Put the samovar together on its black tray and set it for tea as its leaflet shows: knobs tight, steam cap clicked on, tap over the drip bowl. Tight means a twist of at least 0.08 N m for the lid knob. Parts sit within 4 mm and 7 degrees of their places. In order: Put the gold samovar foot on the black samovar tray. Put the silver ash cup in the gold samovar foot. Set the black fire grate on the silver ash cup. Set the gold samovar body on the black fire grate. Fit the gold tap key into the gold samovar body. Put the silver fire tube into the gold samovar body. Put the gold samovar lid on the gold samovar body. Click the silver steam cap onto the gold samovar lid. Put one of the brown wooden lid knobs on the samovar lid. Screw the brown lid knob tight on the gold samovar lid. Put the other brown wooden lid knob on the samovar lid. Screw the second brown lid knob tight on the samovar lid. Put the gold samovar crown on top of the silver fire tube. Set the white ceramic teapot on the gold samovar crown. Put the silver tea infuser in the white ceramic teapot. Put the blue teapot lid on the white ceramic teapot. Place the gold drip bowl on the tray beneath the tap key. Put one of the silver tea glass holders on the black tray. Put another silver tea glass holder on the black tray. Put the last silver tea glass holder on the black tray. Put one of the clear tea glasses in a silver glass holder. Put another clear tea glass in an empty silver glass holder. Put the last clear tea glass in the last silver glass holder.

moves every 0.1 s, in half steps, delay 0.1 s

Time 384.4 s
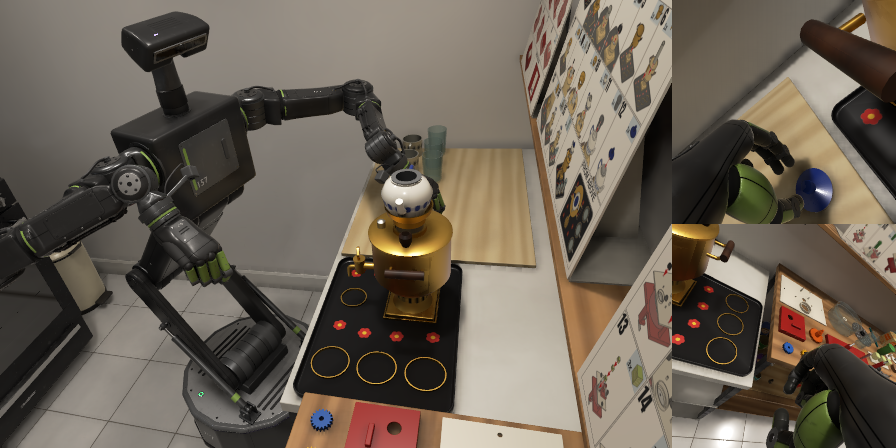C534 R425640422500600500584500445008t517531606i518564608m507543574r490541566l478539560e334613413 L536681516499600500403499525030t515476625i524431626m506431625r490460566l479461560e499625598

hold
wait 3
L498496499
hold
hold
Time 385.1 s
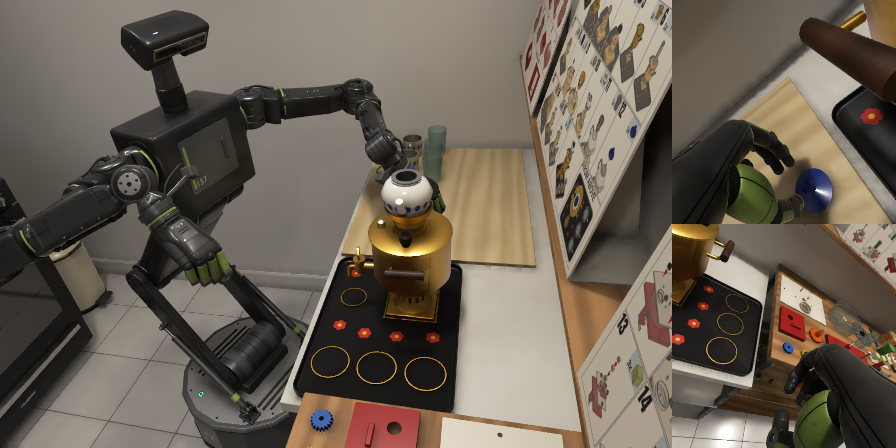C534 R425640422500600500584500445008t517531606i518564608m507543574r490541566l478539560e333613413 L536681516499600500403499525030t515476625i524431626m506431625r490460566l479461560e500624598

hold
L501514503
L501532503498500499500
L501544503
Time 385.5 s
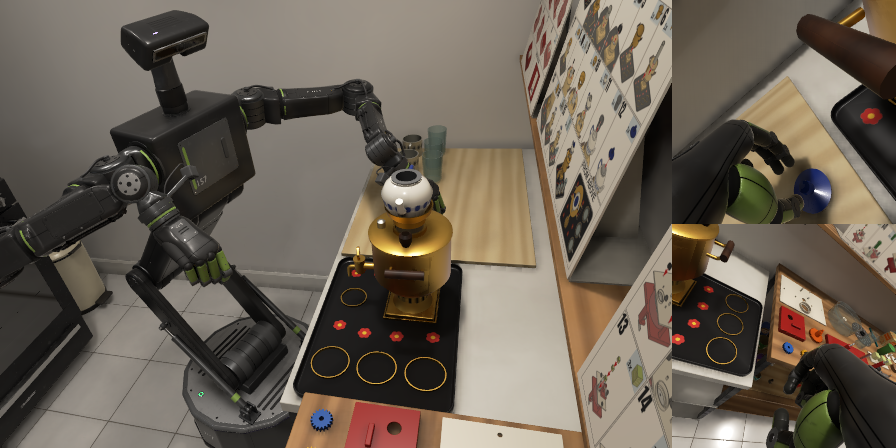C534 R425640422500600500584500445008t517531606i518564608m507543574r490541566l478539560e333613413 L536683516500600500403500525030t515476625i524431626m506431625r490460566l479461560e500624598

L501548503
L499538502
L497524501
L498512504
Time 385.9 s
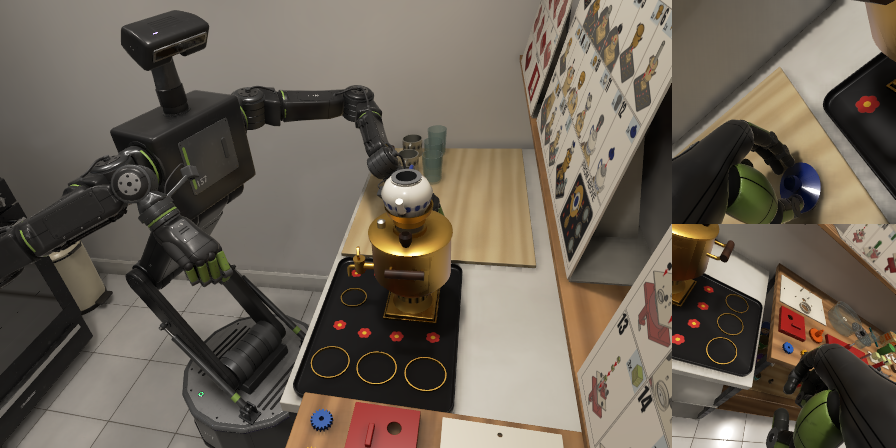C534 R425640422500600500584500445008t517531606i518564608m507543574r490541566l478539560e333613413 L537693516500600500403500525030t515476625i524431626m506431625r490460566l479461560e499629597

hold
hold
Lt500494500i500506500m500505500
hold
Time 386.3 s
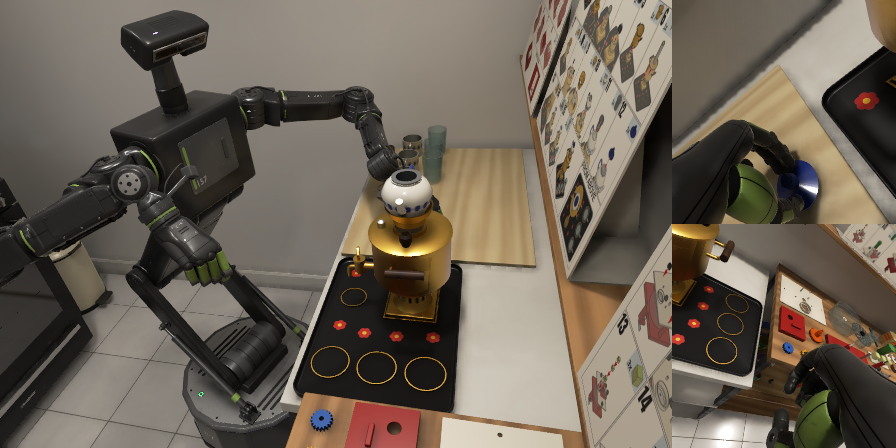C534 R425640422500600500584500445008t517531606i518564608m507543574r490541566l478539560e333613413 L537693516500600500403500525030t515476625i524431626m506431625r490460566l479461560e499630597

Lt500494500i500507500m500505500
Lt500495500i500507500m500505500
Lt500495500i500506500m500505500
Lt500495500i500507500m500505500
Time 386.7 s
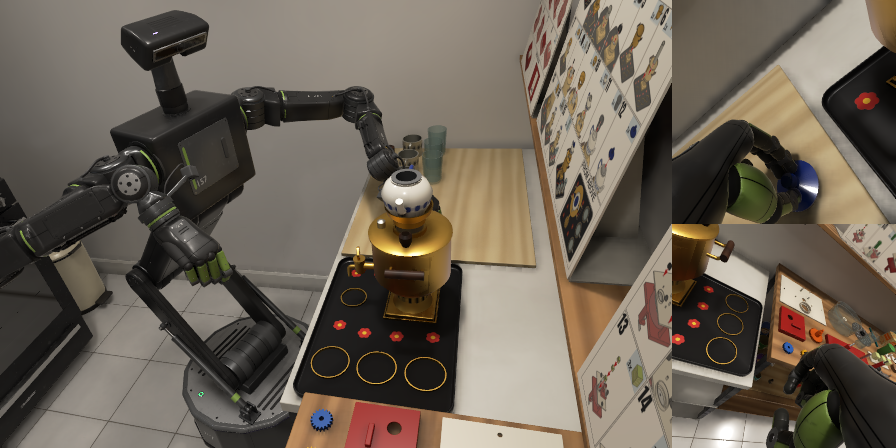C534 R425640422500600500584500445008t517531606i518564608m507543574r490541566l478539560e333613413 L537693516500600500403500525015t515468625i524440626m506438626r490460566l479461560e499630597

Lt500500499i500502499m500505499
Lt500500499m500506500
Lt500494499i499505499m500501500
Lt501488498i499507499m500501499r500500499l500500498
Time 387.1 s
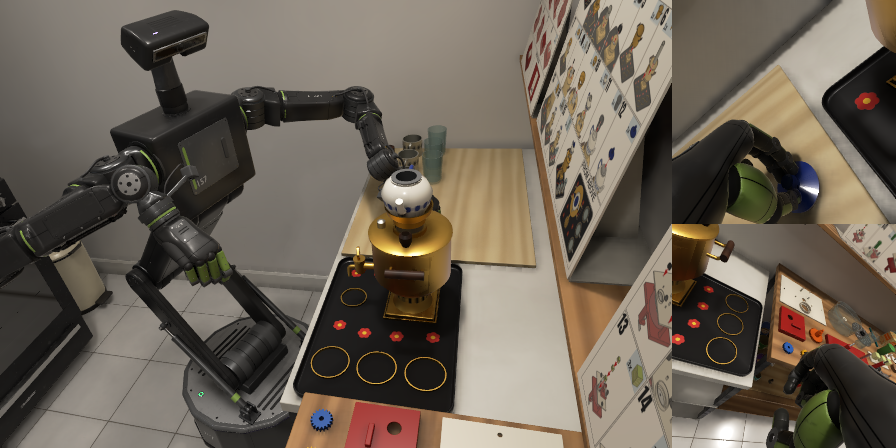C534 R425640422500600500584500445008t517531606i518564608m507543574r490541566l478539560e333613413 L537693516500600500403500525012t515469625i524442626m506443626r490460566l479461560e499630597

Lt501486497m500501498r500500497
Lm500503498l501500497
Lt502489497i498507498r500500497
Lm500504498r500500497l501499498
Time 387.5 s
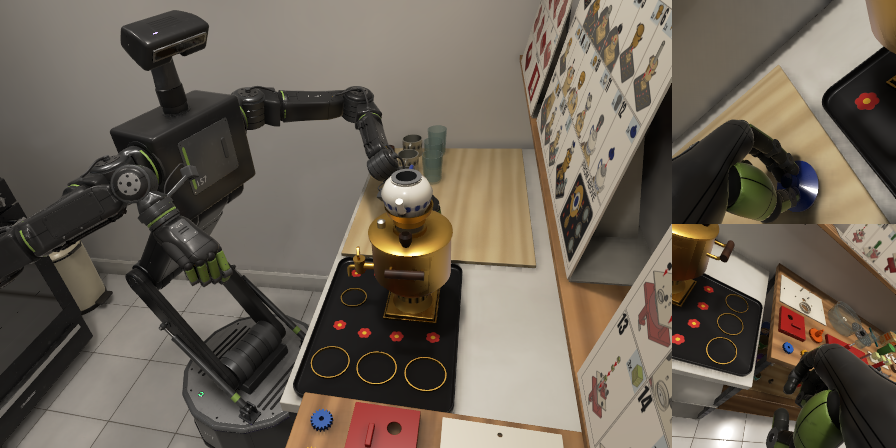C534 R425640422500600500584500445008t517531606i518564608m507543574r490541566l478539560e333613413 L537693516500600500403500525010t514467625i524442627m506442625r490460562l479461557e499630597

Ll501500498
Lr500500497l500500498
hold
L499500502t502488496i499508497r500499497l500500498
L499502502l500499498
Lm500504498r500499498l500499498
Lt503487496m500505498r500499498l500499498
Lt503486496i498508497
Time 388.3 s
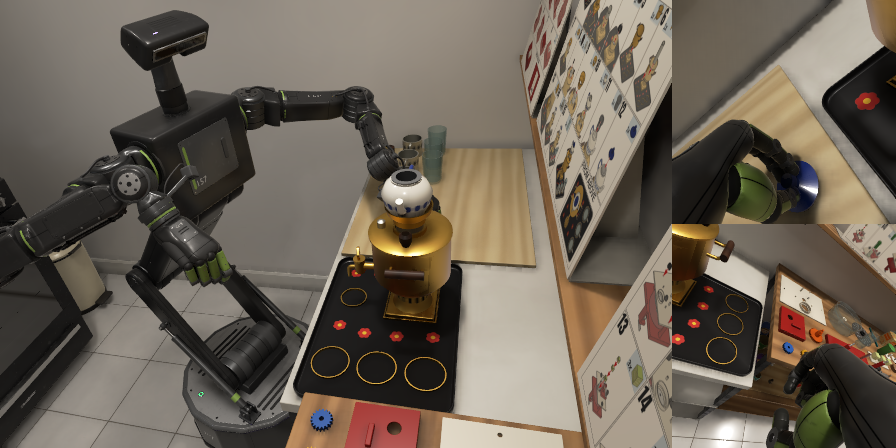C534 R425640422500600500584500445008t517531606i518564608m507543574r490541566l478539560e333613413 L537693516500600500403500525010t514467625i525443626m507442625r490459557l478459552e499630597

Lm499505498r500499499l500499499
L497488501r499498499
L497468501
L499438502498502499500
L499412502500504500500e502462510
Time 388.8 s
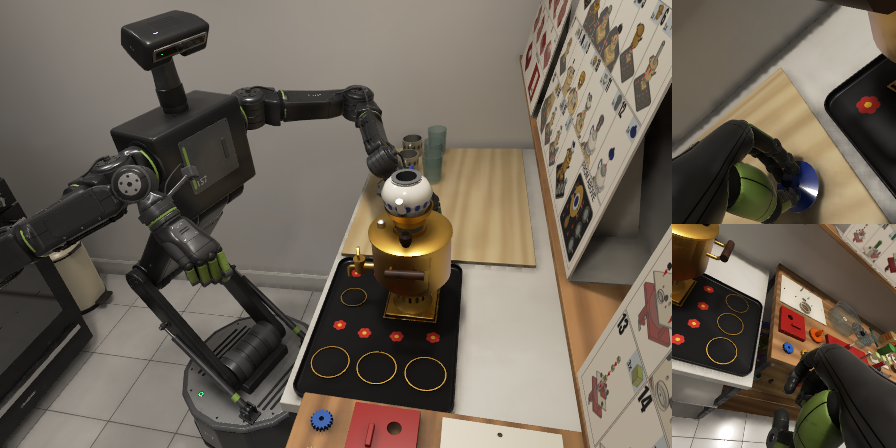C534 R425640422500600500584500445008t517531606i518564608m507543574r490541566l478539560e333613413 L537687516500600499403500525009t515467625i525443626m506443625r490457556l478458551e499627598

L500396500500506500500e502454510
L498390499500506500500e503450503
L499388502500506500500
L499388502500506500500
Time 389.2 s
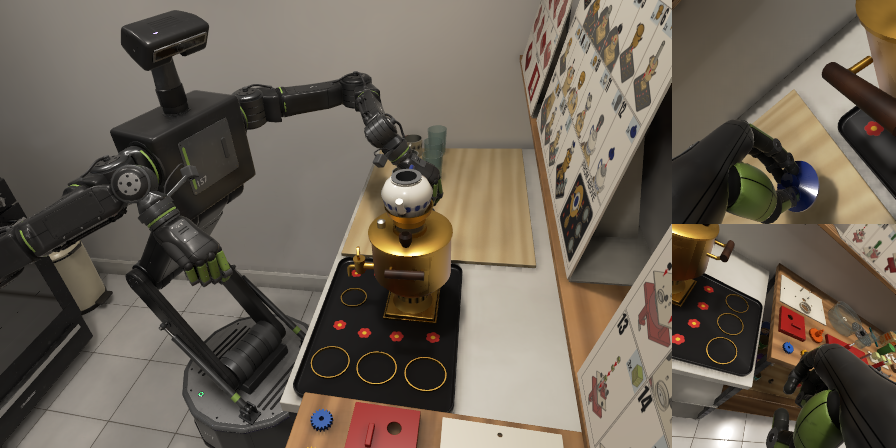C534 R425640422500600500584500445008t517531606i518564608m507543574r490541566l478539560e333613413 L537667516500600499404500529009t515467625i525443626m506443625r490457556l478458551e499620600

L499390502500506500500
L499390502502506501500
L500390500502506501500
L498390499500506500500e499454488
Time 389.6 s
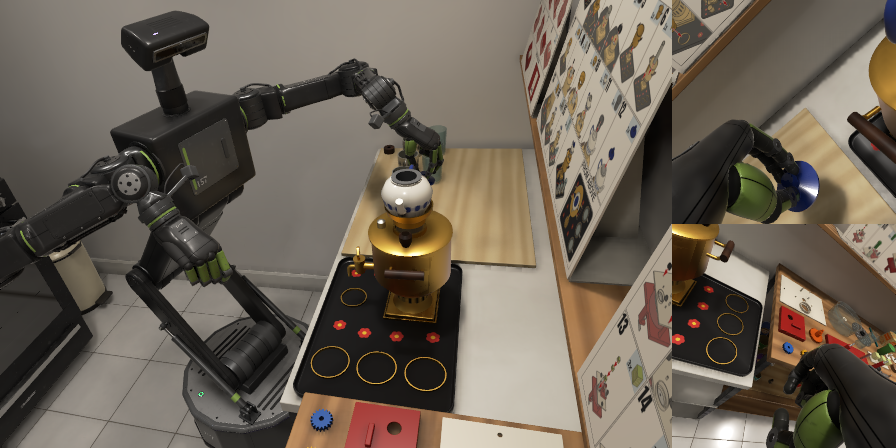C534 R425640422500600500584500445008t517531606i518564608m507543574r490541566l478539560e333613413 L537641516500600500406500534009t515466625i525443626m506443625r490457556l478458551e499609599

L500388500500506500500t503486496i497509497e497452488
L500388500500506500500e496448479
L495392491500506500500
L490396474500506500500
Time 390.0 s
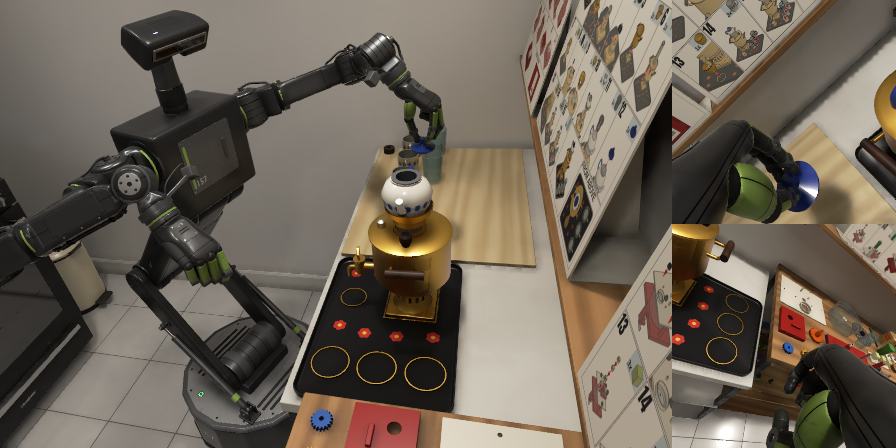C534 R425640422500600500584500445008t517531606i518564608m507543574r490541566l478539560e333613413 L536617515500600499407500538009t515466625i524442626m506443625r490457556l478458551e499598594

L483416449500506500500
L477440424501506498500
L473468407501506498500
L471484397498506499500e490474408
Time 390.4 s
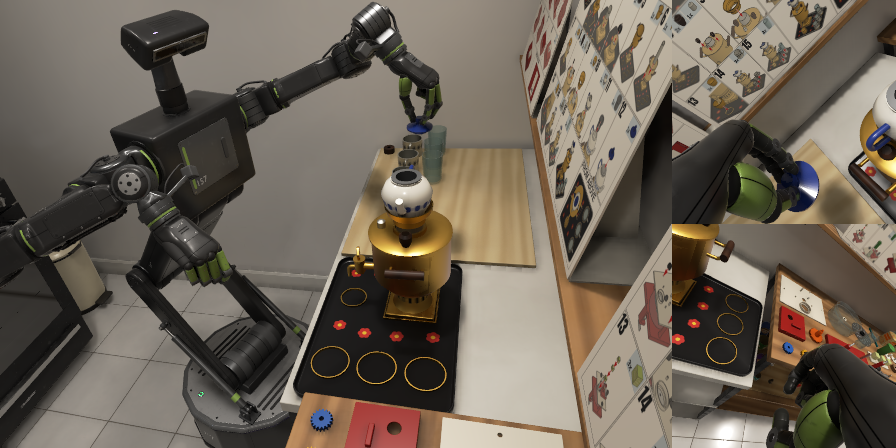C534 R425640422500600500584500445008t517531606i518564608m507543574r490541566l478539560e333613413 L532604500500600500409500542009t515466625i524442626m506443625r490457556l478458551e498590578

L469494397498506499500e485478410
L469498398499506497500
L468500400498506499500
L470500401500506500500
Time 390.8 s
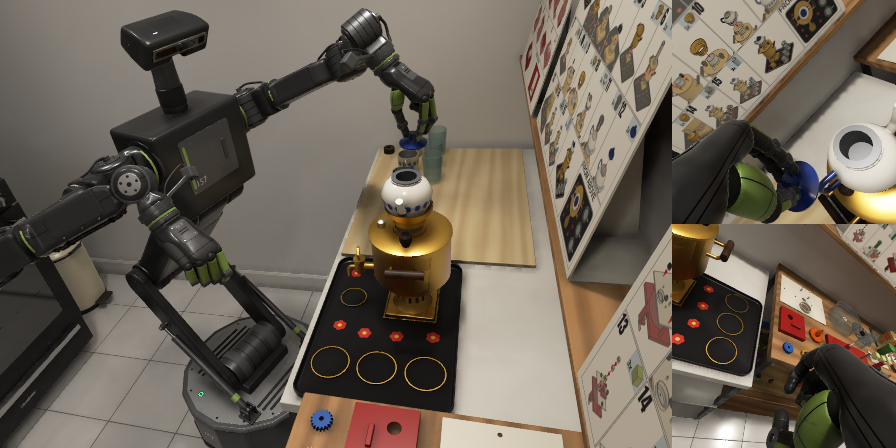C534 R425640421500600500584500445008t517531606i518564608m507543574r490541566l478539560e333613413 L525604477500600500411500546009t515466625i524442626m506443625r490457556l478458551e494587558

L474506412
L480514436498504499500
L489516465
hold
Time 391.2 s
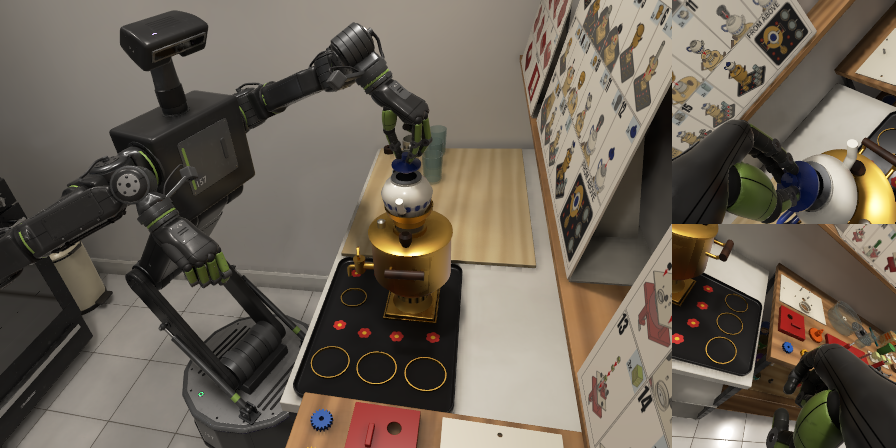C534 R425640421500600500584500445008t517531606i518564608m507543574r490541566l478539560e333613413 L521606462500600500413500549009t515466625i524442626m506443625r490457556l478458551e489587546

Li498511496m500503499
hold
hold
L497498501
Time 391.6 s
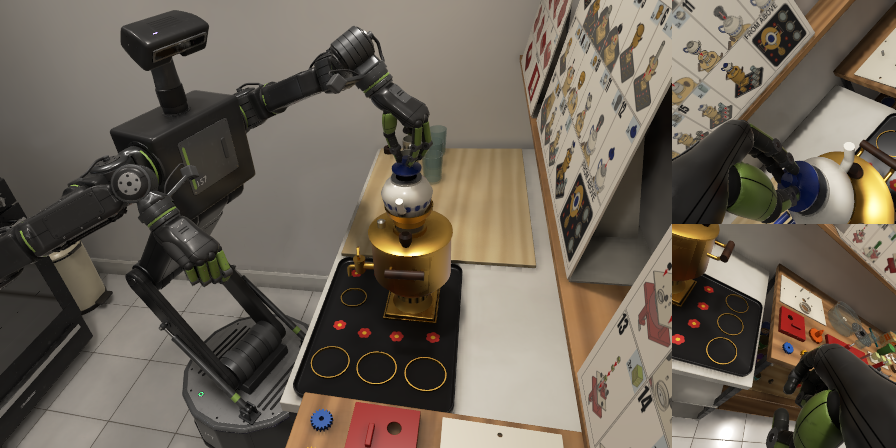C534 R425640422500600500584500445008t517531606i518564608m507543574r490541566l478539560e333613413 L521607462500600500413500549009t515466625i525443626m506442625r490457556l478458551e488588545

hold
hold
L498496504
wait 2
L498498504
L498500504
L499508506496500494500
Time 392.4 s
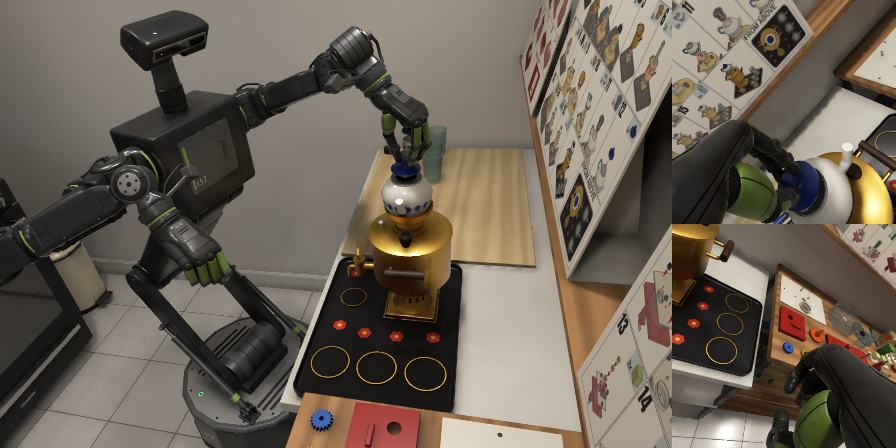C534 R425640421500600500584500445008t517531606i518564608m507543574r490541566l478539560e333613413 L521607461500600500413500549009t515466625i525443626m506442625r490457556l478458551e488588545

L499516508493500490500
L499520508494500495500e514510522
L498518505
L498508504
